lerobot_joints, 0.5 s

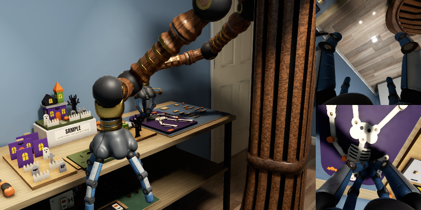R joints 45 61 -98 86 61 -81 -2, 698 -223 53, 0 0 -100, 68 74 0, 5, tips 0 -12 179, 13 0 179, 0 12 179, -12 -1 179. L joints -3 51 105 126 -50 -102 -35, 216 619 126, 0 0 -100, 0 -100 0, 195, tips 0 110 179, 110 0 179, 0 -110 179, -110 0 179. Torso joints 481. Base. Camera -286 1164 559, 52 -81 -26, -85 -53 -4
{"right_j1.pos": 44.8, "right_j2.pos": 61.2, "right_j3.pos": -97.8, "right_j4.pos": 86.0, "right_j5.pos": 61.2, "right_j6.pos": -81.2, "right_j7.pos": -2.0, "right_grip.pos": 2, "right_thumb_x.pos": 0.0, "right_thumb_y.pos": -12.5, "right_thumb_z.pos": 179.4, "right_index_x.pos": 12.8, "right_index_y.pos": -0.4, "right_index_z.pos": 178.7, "right_middle_x.pos": 0.2, "right_middle_y.pos": 11.7, "right_middle_z.pos": 178.7, "right_ring_x.pos": -12.4, "right_ring_y.pos": -0.5, "right_ring_z.pos": 178.8, "left_j1.pos": -2.6, "left_j2.pos": 51.4, "left_j3.pos": 105.5, "left_j4.pos": 126.5, "left_j5.pos": -50.3, "left_j6.pos": -101.8, "left_j7.pos": -35.1, "left_grip.pos": 100, "left_thumb_x.pos": 0.0, "left_thumb_y.pos": 109.7, "left_thumb_z.pos": 178.8, "left_index_x.pos": 109.7, "left_index_y.pos": 0.0, "left_index_z.pos": 178.8, "left_middle_x.pos": 0.0, "left_middle_y.pos": -109.8, "left_middle_z.pos": 178.8, "left_ring_x.pos": -109.8, "left_ring_y.pos": 0.0, "left_ring_z.pos": 178.8, "t1.pos": 481.0, "forward.pos": 0.0, "left.pos": 0.0, "turn_left.pos": 0.0}

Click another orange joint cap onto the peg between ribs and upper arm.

{"right_j1.pos": 49.5, "right_j2.pos": 62.8, "right_j3.pos": -97.5, "right_j4.pos": 89.0, "right_j5.pos": 62.5, "right_j6.pos": -82.9, "right_j7.pos": -2.4, "right_grip.pos": 11, "right_thumb_x.pos": 0.0, "right_thumb_y.pos": -22.5, "right_thumb_z.pos": 179.5, "right_index_x.pos": 21.8, "right_index_y.pos": -0.4, "right_index_z.pos": 178.8, "right_middle_x.pos": 0.2, "right_middle_y.pos": 21.6, "right_middle_z.pos": 178.9, "right_ring_x.pos": -21.3, "right_ring_y.pos": -0.5, "right_ring_z.pos": 178.9, "left_j1.pos": -2.4, "left_j2.pos": 51.3, "left_j3.pos": 105.5, "left_j4.pos": 126.7, "left_j5.pos": -50.2, "left_j6.pos": -102.0, "left_j7.pos": -35.4, "left_grip.pos": 100, "left_thumb_x.pos": 0.0, "left_thumb_y.pos": 109.7, "left_thumb_z.pos": 178.8, "left_index_x.pos": 109.7, "left_index_y.pos": 0.0, "left_index_z.pos": 178.8, "left_middle_x.pos": 0.0, "left_middle_y.pos": -109.8, "left_middle_z.pos": 178.8, "left_ring_x.pos": -109.8, "left_ring_y.pos": 0.0, "left_ring_z.pos": 178.8, "t1.pos": 481.4, "forward.pos": 0.1, "left.pos": -0.1, "turn_left.pos": 0.0}
